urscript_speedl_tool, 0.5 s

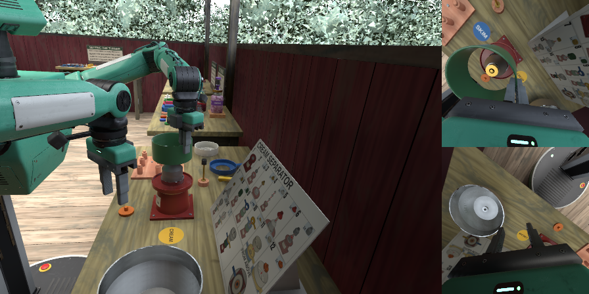R -214 316 493, 0 100 -1, -79 0 61, 48. L -93 303 740, 0 100 0, 76 0 -66, 3. Base. Camera 537, 2 37 93, 100 -6 0

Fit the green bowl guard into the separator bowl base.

speedl(in_tool([0.001, -0.001, 0.000, 0.00, 0.00, 0.00]), a=5) # right
rq_move(143) # right
speedl(in_tool([0.000, -0.001, 0.125, 0.00, 0.00, 0.00]), a=5) # left
rq_move(244) # left
set_base([0.000, 0.000, 0.000])
